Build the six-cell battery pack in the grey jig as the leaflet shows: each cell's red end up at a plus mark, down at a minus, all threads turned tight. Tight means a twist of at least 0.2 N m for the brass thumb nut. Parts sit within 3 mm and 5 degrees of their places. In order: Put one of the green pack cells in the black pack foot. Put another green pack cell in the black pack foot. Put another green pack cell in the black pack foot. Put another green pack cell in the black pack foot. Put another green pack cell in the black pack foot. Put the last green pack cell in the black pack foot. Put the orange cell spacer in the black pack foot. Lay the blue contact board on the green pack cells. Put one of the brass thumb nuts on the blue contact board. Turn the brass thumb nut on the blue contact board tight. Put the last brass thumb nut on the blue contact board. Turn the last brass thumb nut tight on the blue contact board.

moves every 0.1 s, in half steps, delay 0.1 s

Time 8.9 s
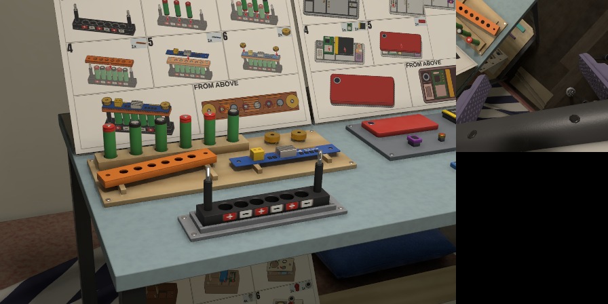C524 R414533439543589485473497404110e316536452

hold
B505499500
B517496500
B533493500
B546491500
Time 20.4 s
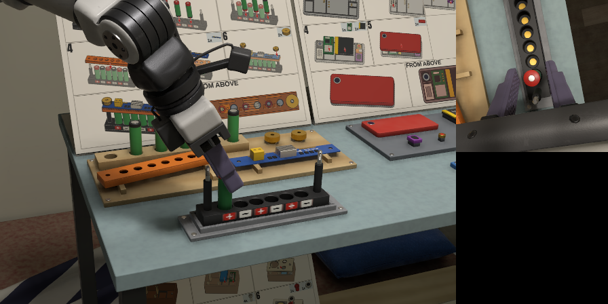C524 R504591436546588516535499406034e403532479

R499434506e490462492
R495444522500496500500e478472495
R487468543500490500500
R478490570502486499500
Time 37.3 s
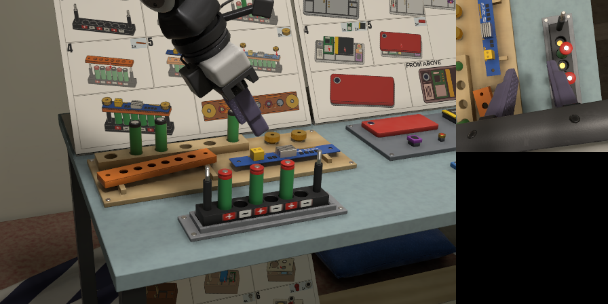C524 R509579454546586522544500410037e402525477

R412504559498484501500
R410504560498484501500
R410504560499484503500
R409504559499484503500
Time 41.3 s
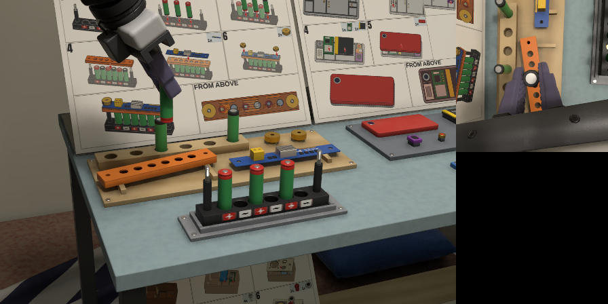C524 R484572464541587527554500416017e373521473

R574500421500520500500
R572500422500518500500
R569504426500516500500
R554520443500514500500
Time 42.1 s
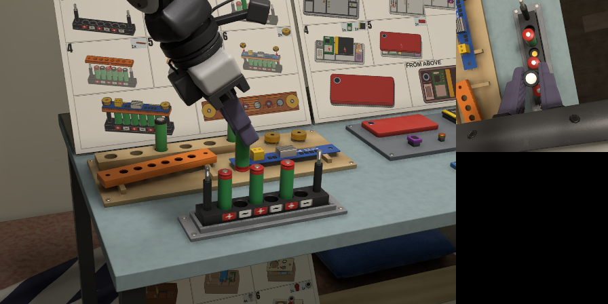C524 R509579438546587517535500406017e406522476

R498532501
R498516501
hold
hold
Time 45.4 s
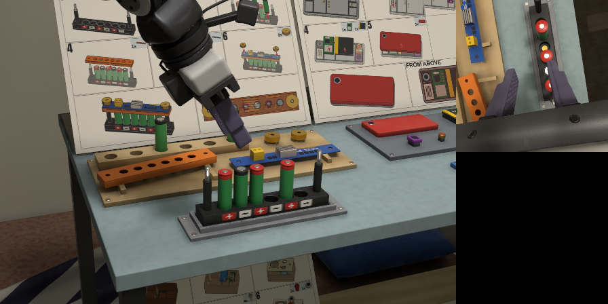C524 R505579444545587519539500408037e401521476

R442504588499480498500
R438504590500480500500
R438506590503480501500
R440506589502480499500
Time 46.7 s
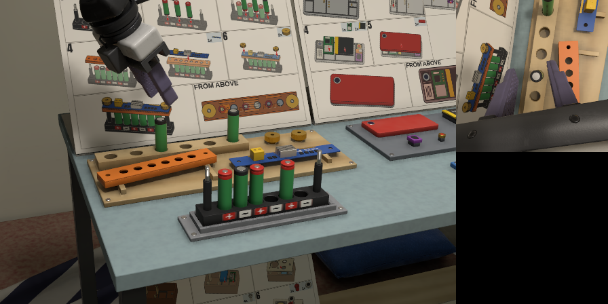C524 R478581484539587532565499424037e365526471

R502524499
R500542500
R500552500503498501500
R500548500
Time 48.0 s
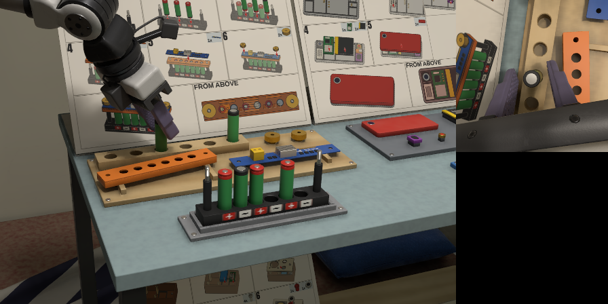C524 R478594484538586533565500424032e366532473

hold
hold
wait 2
R500486500
R500468500
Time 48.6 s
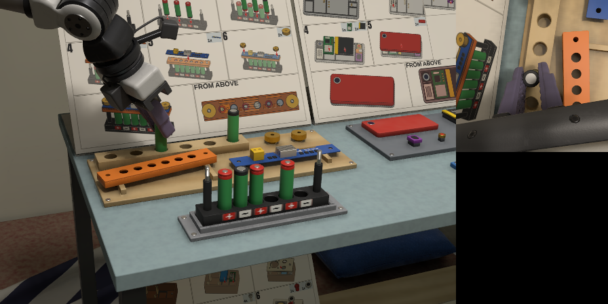C524 R478594484538586533565500424017e366532473

R502438499
R507418496
R522416479500504500500
R540430461500510500500
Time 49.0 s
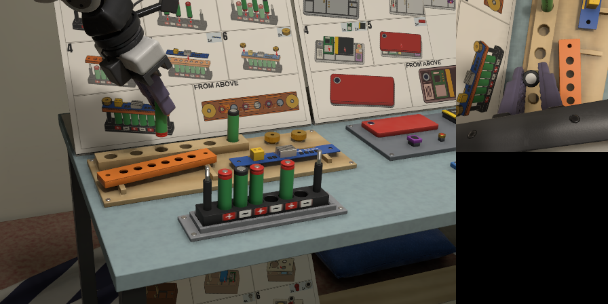C524 R479583483538586533565500424017e366526472

R558458442500514500500
R572482430500518500500
R577494424500518500500
R578498421500518500500
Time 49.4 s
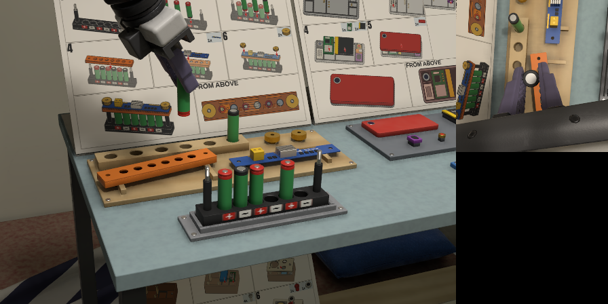C524 R490573472541587529557500418017e377521474

R578500421502520499500
R576500422502520499500
R574500426500518500500
R569504429500516500500
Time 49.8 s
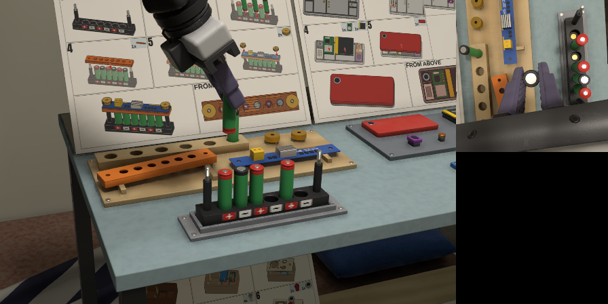C524 R507572455545586523545501411017e397519475

R556520442499514498500
R537538461499510498500
R519554481e527520502
R506562494500502500500e515524505
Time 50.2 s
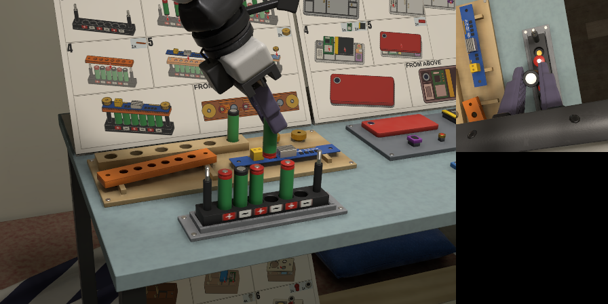C524 R519577443547586519536500407017e412521475

R499552498e506522506
R499534498e500512504
R500514500e501506502
hold
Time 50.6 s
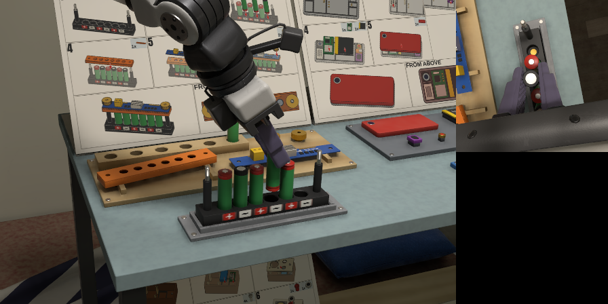C524 R520587442547586518536500407017e414525476

hold
R497502499
R496506498
R497510499
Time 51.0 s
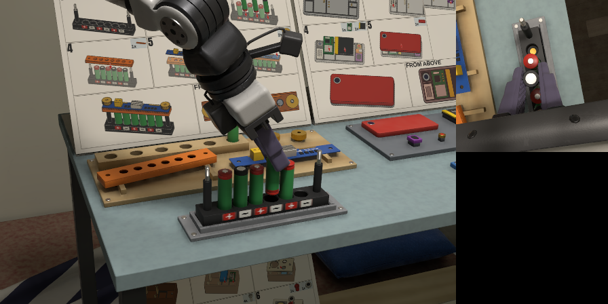C524 R519588442547586518535500407017e414525476

R499512498
R499516498
R500518500
R500518500
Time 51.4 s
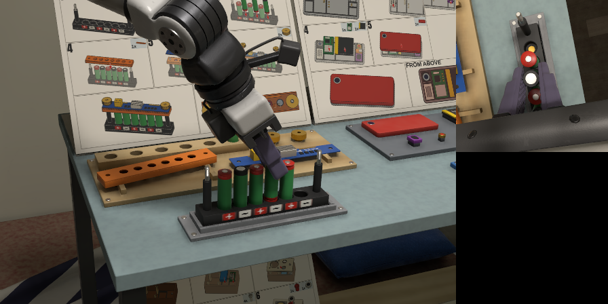C524 R519591442547586518536500407017e414526476

R500514500
hold
R500502500
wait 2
R500500500500500500517
hold
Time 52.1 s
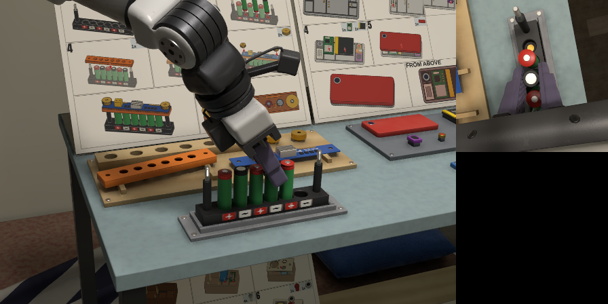C524 R519593442547586518536500407017e415528476

hold
hold
hold
hold
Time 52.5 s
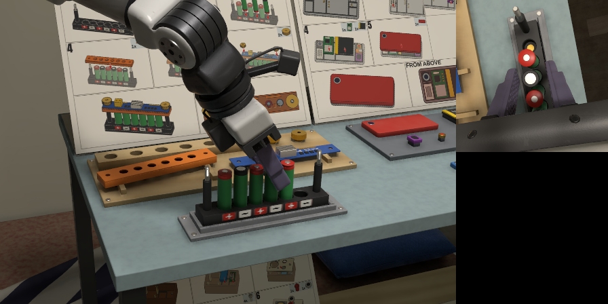C524 R519593442547586518536500407034e415528476

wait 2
R500486500
R501470502500500500503
R499448503
R499434506
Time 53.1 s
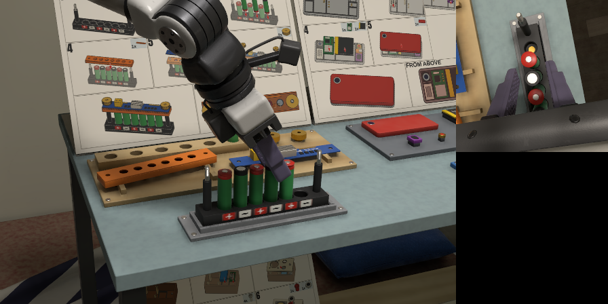C524 R519589442547586518535500407034e414526476

R495444522500496500500
R491466546500492500500
R484486573499486498500
R478500594501482497500
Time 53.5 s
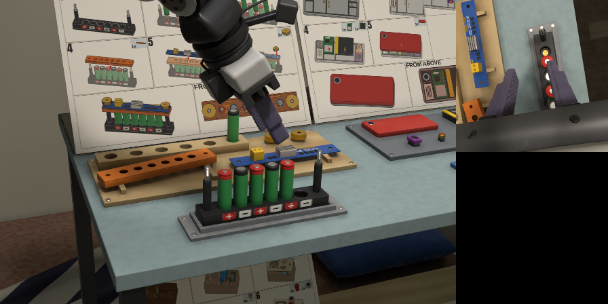C524 R518579448546586520539500408037e410521475

R476506602501480497500
R475506603502480499500
R474504606500480500500
R474504606502482499500
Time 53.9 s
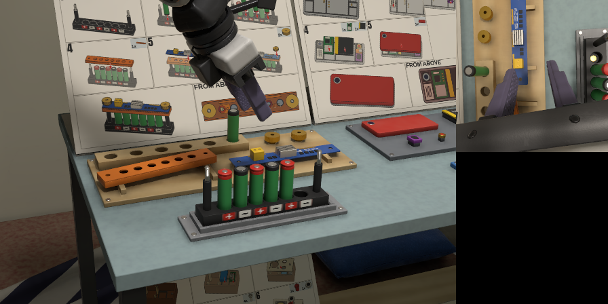C524 R512580470544586527552500415037e400523477

R475504600501482497500
R479504591501482497500
R484504569502486499500
R490502544500492500500
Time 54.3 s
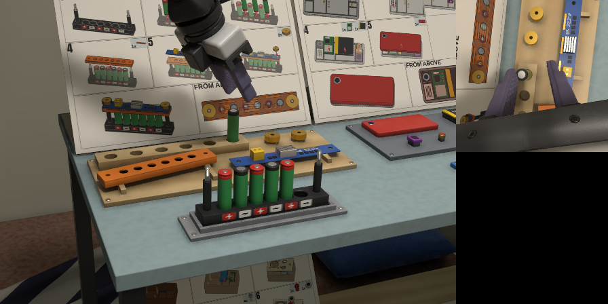C524 R507581491541585532563499422037e393526477

R494500520500496500500
hold
hold
hold
hold
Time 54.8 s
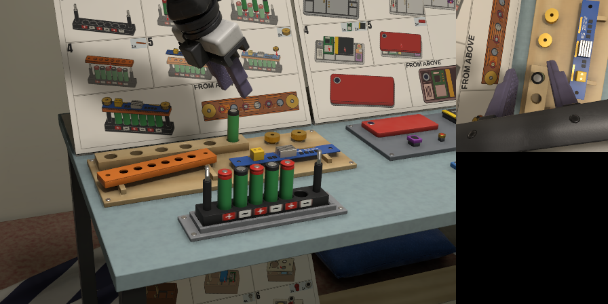C524 R506581495541585533565499424037e392526477

R502518499
R501540497
R500554496
R501556497501500502500
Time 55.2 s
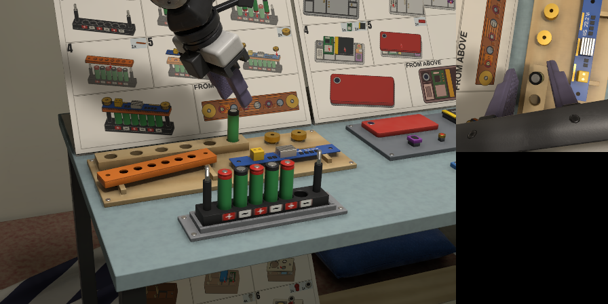C524 R506586494540585533565499424037e392528478

R501542497
R499526498
R500510500
R500504500
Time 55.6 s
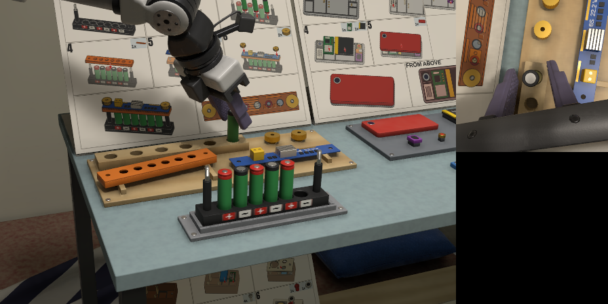C524 R506594494540585534565500424037e393532479

hold
R500500500500500500463
hold
hold
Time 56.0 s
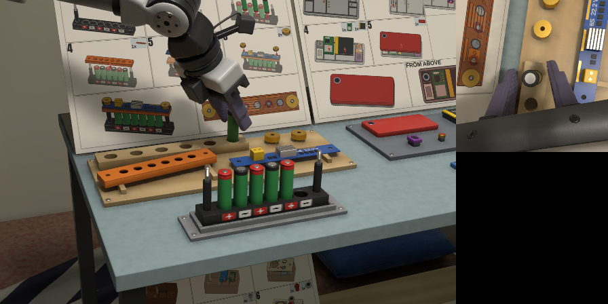C524 R507594494540585534565500424037e394533479

hold
hold
hold
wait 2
R500486500
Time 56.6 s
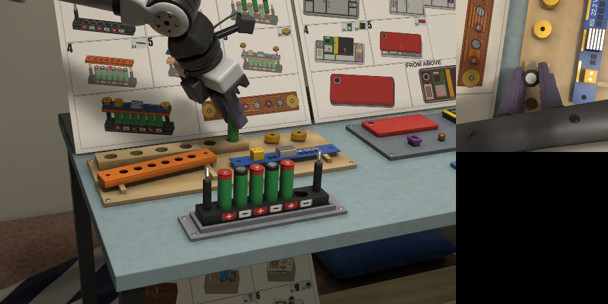C524 R507594494540585534565500424017e394533479

R500470500
R500444500
R504422495500502500500
R512418478500504500500
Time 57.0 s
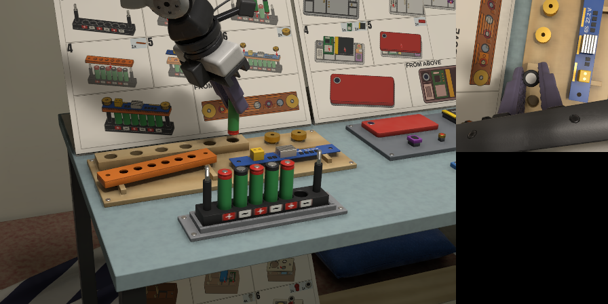C524 R507586494540585534565500424017e393529478

R520428460500508500500
R532452433500514500500
R542476415500518500500e536478494
R546492408500520500500
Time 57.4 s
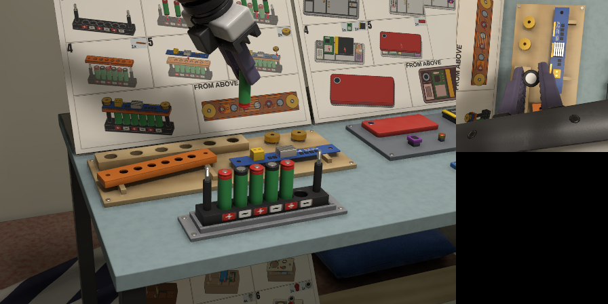C524 R512573483542585531559500419017e396522477

R547498405500520500500
R546500403500520500500
R544500404499520498500
R543502410499518498500
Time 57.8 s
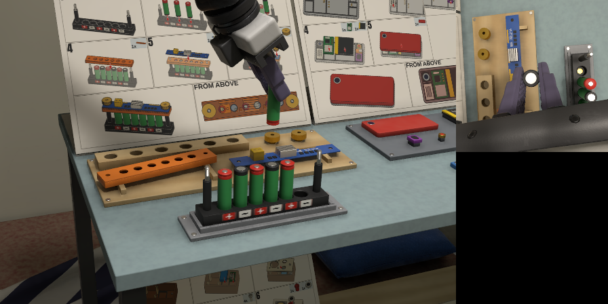C524 R522572462546585524546500411017e407520475

R540506416500518500500
R531522436500514500500
R520540460500508500500
R507556481
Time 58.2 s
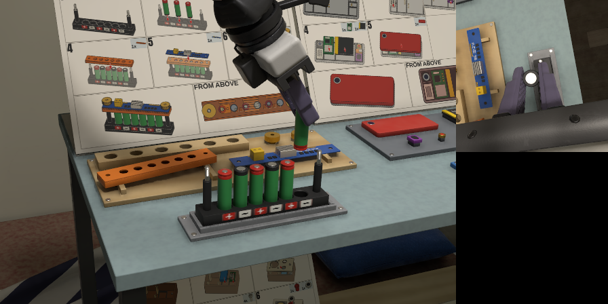C524 R529575447549585519536500407017e417520474

R501560494500502500500
R500548500
R500530500
R499516498
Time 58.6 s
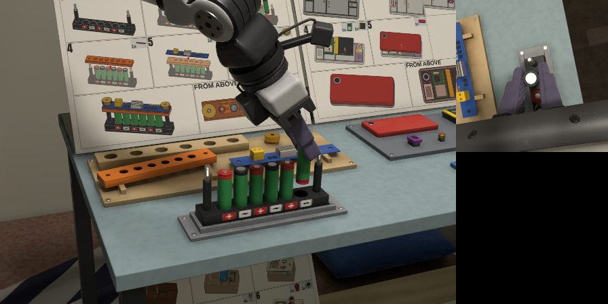C524 R530586446549585518535500406017e420526474

hold
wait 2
R498502501
R498506501
R500510500
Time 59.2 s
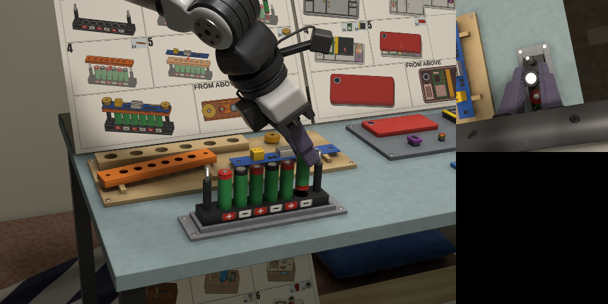C524 R530588445549585519535500406017e420527475

R500512500
R500516500
R499518498
R500518500
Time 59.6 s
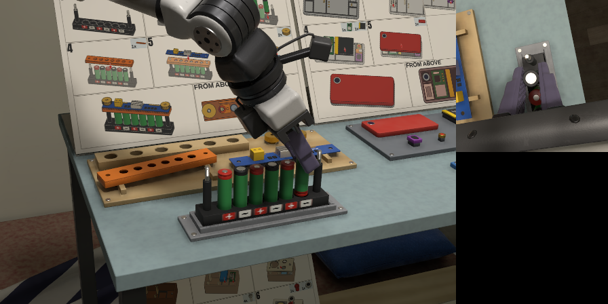C524 R530591445549585518535500406017e421528475

R500514500
hold
hold
R500500500500500500517
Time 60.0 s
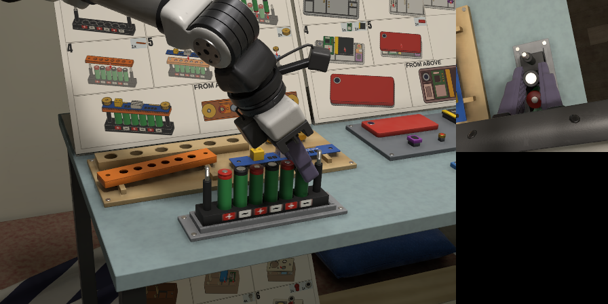C524 R530593445549585518535500406017e421530475

hold
hold
hold
hold
hold
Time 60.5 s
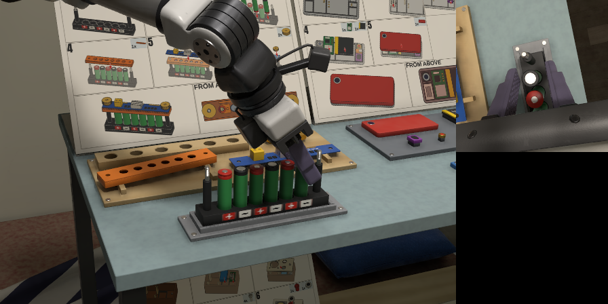C524 R530593445549585518535500406034e421530475

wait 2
R500486500
R500468500500500500516
R498444501
R495432503
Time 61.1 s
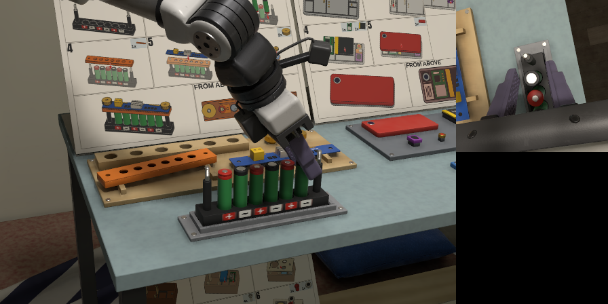C524 R530590445549585519535500406034e421528475

R479444511500498500500
R457466518500494500500
R431486529498492501500
R411496539498492501500
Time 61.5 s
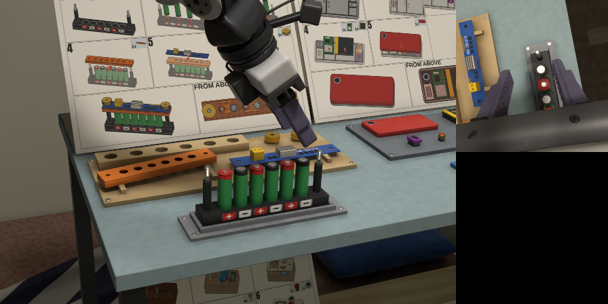C524 R525579447549585519537500407050e414522475

R400504543499490503500
R399508542498490504500
R399516542498490504500
R400522541498490501500
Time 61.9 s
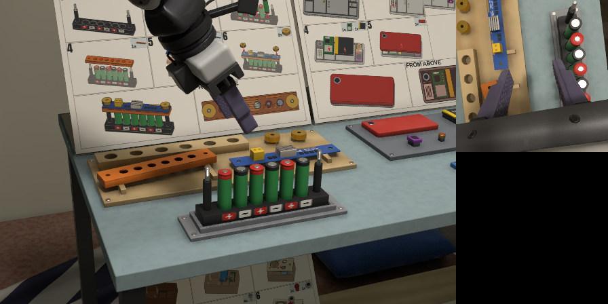C524 R505579456547586522543500410050e393521476

R405524540498490501500
R413522538499492503500e411506478
R434518527499494503500e431502480
R458512516498496501500
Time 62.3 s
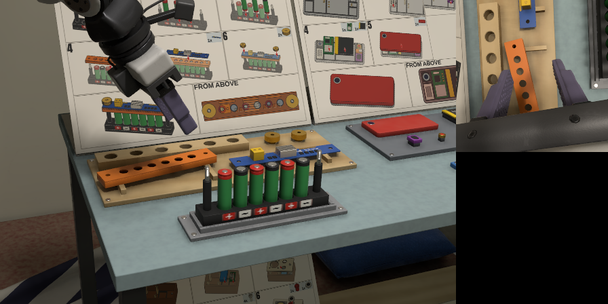C524 R484584465544586525549500413050e371524473

R480506510
hold
hold
hold
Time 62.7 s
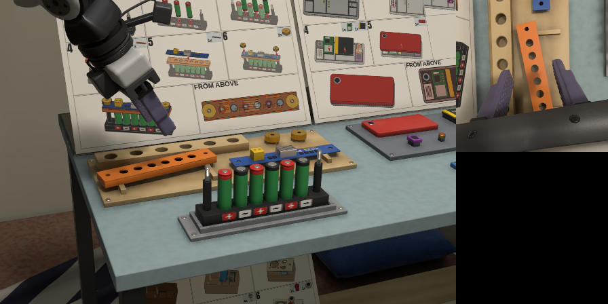C524 R479585467543587525551499414050e365525471

R500518500501498502500
R499538498
R499556498
R498566501
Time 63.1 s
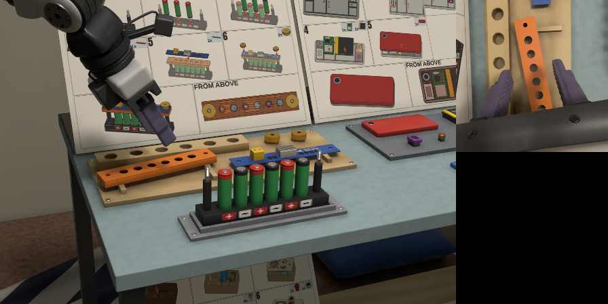C524 R479591467543587525551500414050e366526472

R498558501
R500540500
R499526498
R500518500
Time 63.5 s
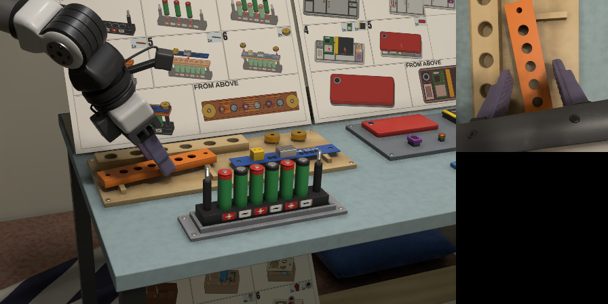C524 R478602467543587525551500414050e367533474

hold
R500502500
hold
R500500500498500501460
R500500500498500501460
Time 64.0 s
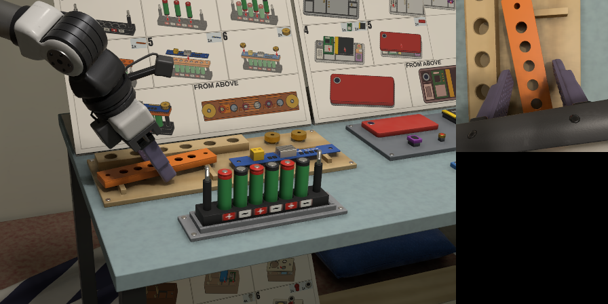C524 R478603467543587526551500414050e367534474

R500500500500500500460
R500500500500500500460
hold
R500500500
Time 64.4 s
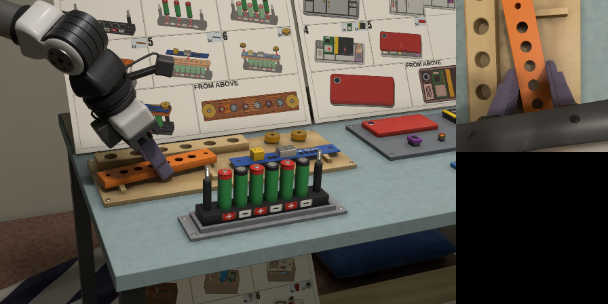C524 R478603467542587525551500414034e367534474

hold
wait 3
R500488500
R500474500
R500450500
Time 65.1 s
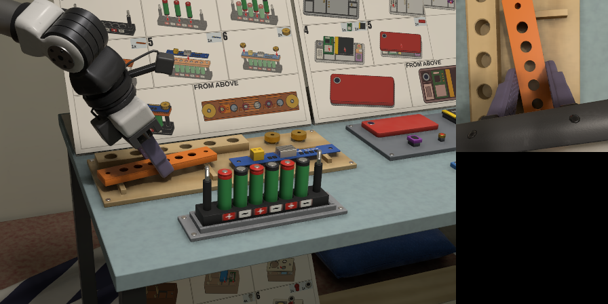C524 R478602467542587525551500414034e367534474

R501430502
R506420499
R514424496500502500500
R532444487500504500500
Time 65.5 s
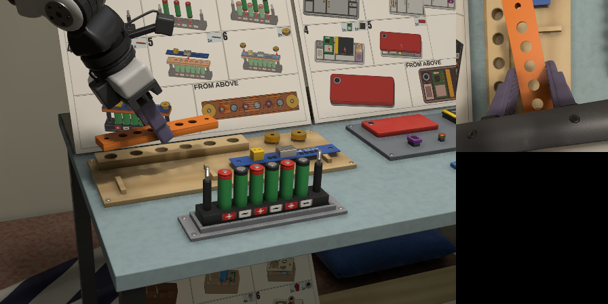C524 R479587467542587525551500414034e366526472

R552466477500506500500
R569488467502510499500
R578500463502512499500e588488516
R583506460500512500500
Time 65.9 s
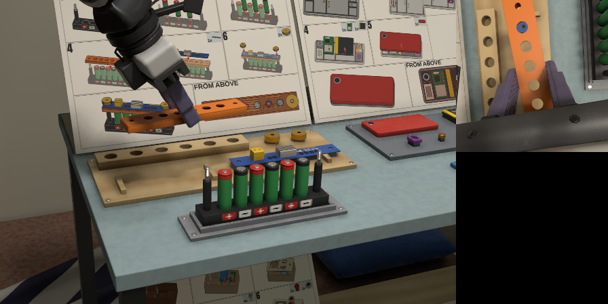C524 R491581461544587523546500411034e377522474

R583504460500512500500
R580506462500512500500
R570504466502510499500
R552502474502506499500
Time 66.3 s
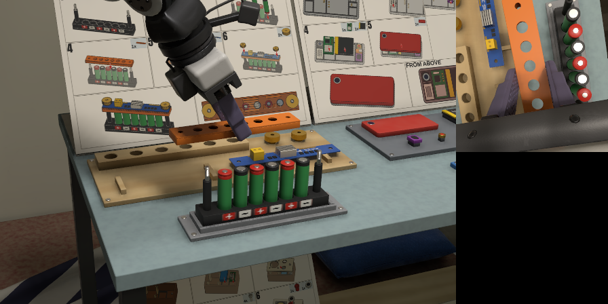C524 R508582453545587519538500408034e397521476

R533502484499504498500
R515500493
R503500498
hold
